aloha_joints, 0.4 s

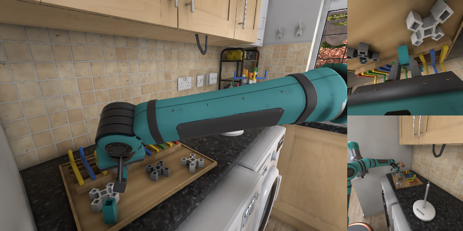R joints -60 16 84 -36 65 72, 578 652 62, 60 -2 -80, 2 100 0, 23. Base. Camera 132 698 363, 85 -43 -31, -46 -89 -2
[-1.042, 0.278, 1.466, -0.626, 1.129, 1.265, 0.21, 0.000, 0.000, 0.000]

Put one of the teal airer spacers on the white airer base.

[-0.949, 0.167, 1.485, -0.525, 1.122, 1.029, 0.00, 0.000, 0.000, 0.000]
